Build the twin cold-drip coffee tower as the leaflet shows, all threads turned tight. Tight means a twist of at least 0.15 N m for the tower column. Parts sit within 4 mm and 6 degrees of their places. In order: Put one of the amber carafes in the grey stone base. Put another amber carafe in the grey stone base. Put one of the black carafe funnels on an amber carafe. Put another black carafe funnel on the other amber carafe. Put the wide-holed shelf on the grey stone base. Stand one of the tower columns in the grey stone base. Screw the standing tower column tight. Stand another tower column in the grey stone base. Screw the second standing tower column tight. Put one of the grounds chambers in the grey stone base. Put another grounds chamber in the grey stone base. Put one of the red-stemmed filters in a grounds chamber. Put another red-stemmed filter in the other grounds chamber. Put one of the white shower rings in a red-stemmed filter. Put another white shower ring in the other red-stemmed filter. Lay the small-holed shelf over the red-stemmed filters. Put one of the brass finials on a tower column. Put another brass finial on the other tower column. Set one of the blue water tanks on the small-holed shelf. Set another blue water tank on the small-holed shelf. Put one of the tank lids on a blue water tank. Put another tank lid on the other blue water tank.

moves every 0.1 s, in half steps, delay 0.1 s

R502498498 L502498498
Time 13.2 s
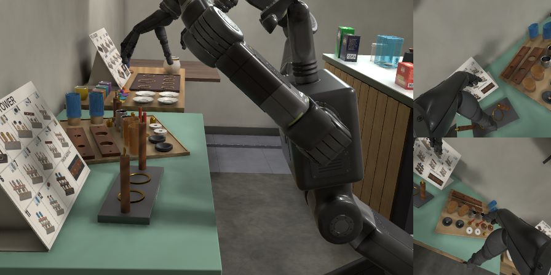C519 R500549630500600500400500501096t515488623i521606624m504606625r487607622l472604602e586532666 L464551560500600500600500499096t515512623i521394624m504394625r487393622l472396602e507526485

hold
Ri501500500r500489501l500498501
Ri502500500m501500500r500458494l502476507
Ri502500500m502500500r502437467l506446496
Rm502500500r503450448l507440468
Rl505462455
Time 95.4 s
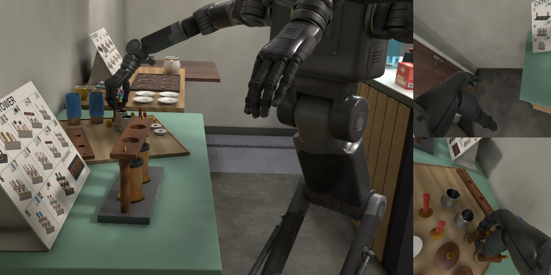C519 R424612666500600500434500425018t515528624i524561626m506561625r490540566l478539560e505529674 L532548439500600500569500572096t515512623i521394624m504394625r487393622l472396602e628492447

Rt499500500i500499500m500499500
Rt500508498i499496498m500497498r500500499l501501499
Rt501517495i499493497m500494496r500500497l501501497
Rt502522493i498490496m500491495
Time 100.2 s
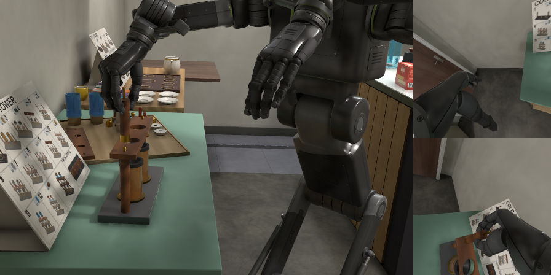C519 R460565488500600500433500425014t516530624i524559625m507559625r490543556l478542551e463528584 L532548439500600500569500572096t515512623i521394624m504394625r487393622l472396602e628492447

R500502502
hold
hold
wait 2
R502496506
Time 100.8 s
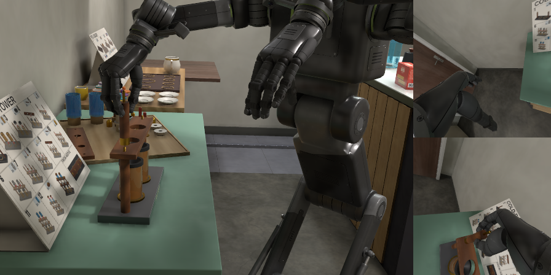C519 R460566488500600500433500425014t516530624i524559625m507559625r490543556l478542551e463529584 L532548439500600500569500573096t515512623i521394624m504394625r487393622l472396602e628492447

hold
R502498506
hold
R500498502
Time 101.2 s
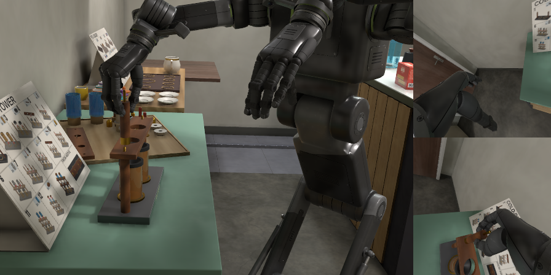C519 R460566489500600500433500425014t516530624i524559625m507559625r490543556l478542551e463529585 L532548439500600500569500572096t515512623i521394624m504394625r487393622l472396602e628492447

hold
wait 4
R502502502
R500508502502500502500
R500512502
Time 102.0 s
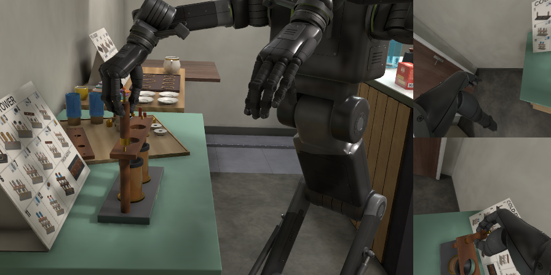C519 R460567489500600500433500425014t516530624i524559625m507559625r490543556l478542551e463529585 L532548439500600500569500572096t515512623i521394624m504394625r487393622l472396602e628492447

R500512502
R502510502
R502506504
R502502504
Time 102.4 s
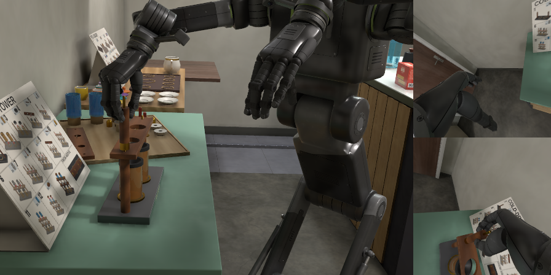C519 R460570489499600501433500425014t516530624i524559625m507559625r490543556l478542551e463530585 L532548439500600500569500572096t515512623i521394624m504394625r487393622l472396602e628492447

R502500502
hold
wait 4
R502500502500508500500
R502498502500518500500
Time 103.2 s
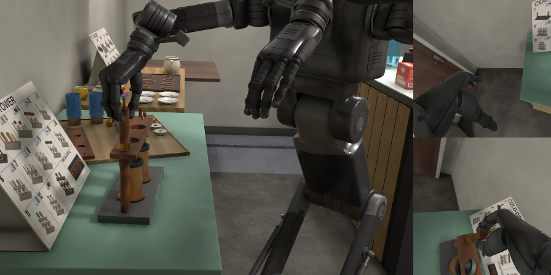C519 R460570489499600501433500426014t516530624i524559625m507559625r490543556l478542551e463530585 L532548439500600500569500572096t515512623i521394624m504394625r487393622l472396602e628492447

R502498502500538500500
R502498502498558500500
R502498502498576500500e519500440
R502498502500592500500
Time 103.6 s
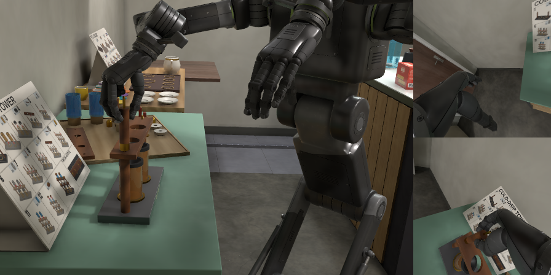C519 R460570489500600500412500452014t516530624i524559625m507559625r490543556l478542551e465531580 L532548439500600500569500572096t515512623i521394624m504394625r487393622l472396602e628492447

R502498500500598500500
R502498502500592500500e537496421
R502498502500558500500
hold
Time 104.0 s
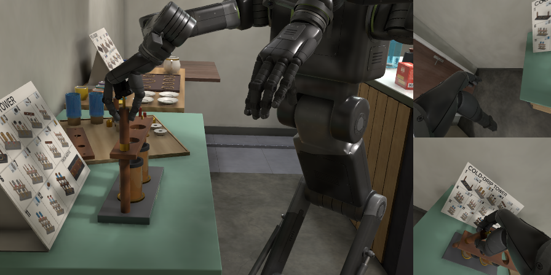C519 R460570489500600500401500516014t516530624i524559625m507559625r490543556l478542551e472531564 L532548439500600500569500572096t515512623i521394624m504394625r487393622l472396602e628492447

hold
hold
Rt502515496i498492498m499492497
R502498500500494500500t501505499i499497499m500497499
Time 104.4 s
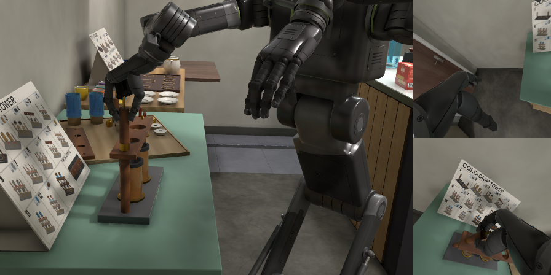C519 R460570489500600500402500520014t516530624i524559625m507559625r490543556l478542551e473531562 L532548439500600500569500572096t515512623i521394624m504394625r487393622l472396602e628492447

R502498500500478500500t500499500i500501500m500501500
R502498502500458500500t500499500m500501500
R502498502498430500500t500498500i500501500m500502500e469492559
R500498502498410498500t500498500i500502500m500502500
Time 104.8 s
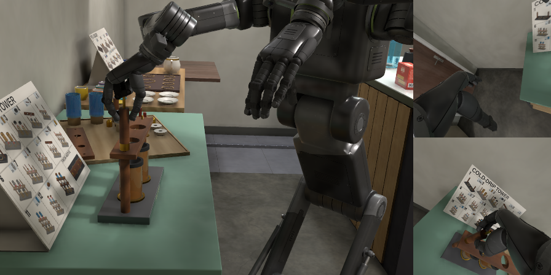C519 R460570489500600501400500497018t516529624i525561626m507561626r490543556l478542551e471531565 L532548439500600500569500572096t515512623i521394624m504394625r487393622l472396602e628492447

R500496502500400500500t500495500i500506499m500506499r500499501l500499501
R502496504500398500500t500496500m500507499r500500503l500500503
R500496504500398500500t499499500m500505500r500499504l500499504e479490572
R500496502498398498500i499502500m500501500r500499503l501498506
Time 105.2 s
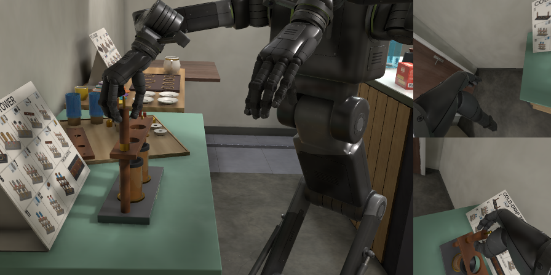C519 R460570489500600501428501430028t516524624i524567625m507568625r490543558l478542553e464530582 L532548439500600500569500573096t515512623i521394624m504394625r487393622l472396602e628492447

R498496502498404498500r500497504l501498504
R498498502498410498500r500498504l500500502e494490522
R498496502498414498500r500498503l500500502
R498494502498416500500r500500502
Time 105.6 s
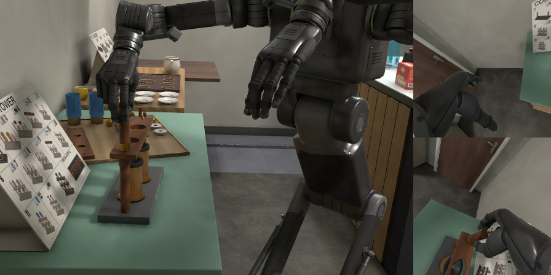C519 R460570489500600501491501400027t515525624i523568625m507568625r490540563l478540558e462527591 L532548439500600500569500573096t515512623i521394624m504394625r487393622l472396602e628493447

R500496500498414500500r500500502l501499502
R502498500500408500500
R502498502500404500500r500501501
R502496500500400500500
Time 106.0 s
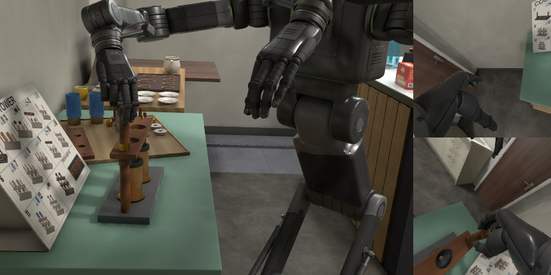C519 R460569489500600501553501415027t515526624i523568625m507568625r490540565l479539560e463529584 L532548439500600500569500572096t515512623i521394624m504394625r487393622l472396602e628493447

R502496500500410500500
R504496502500448500500
R502496504500482500500
hold
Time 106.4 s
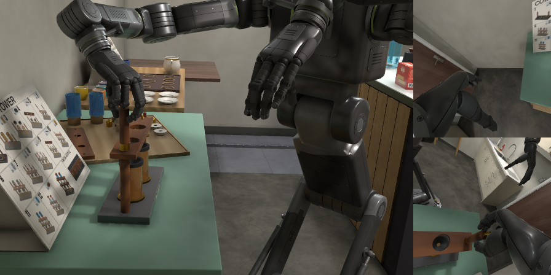C519 R460569488500600500588500452027t515526624i523568625m507568625r490540566l479539560e469527566 L532548439500600500569500572096t515512623i521394624m504394625r487393622l472396602e628493447

hold
hold
hold
R500500500
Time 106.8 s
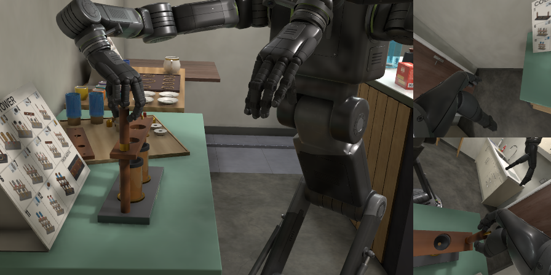C519 R460569489500600500588500453027t515526624i523568625m507568625r490540566l479539560e470526566 L532548439500600500569500572096t515512623i521394624m504394625r487393622l472396602e628493447

hold
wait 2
Rt500504500i500497500m500496500
R500498502500502500500
Ri500497500m500496500
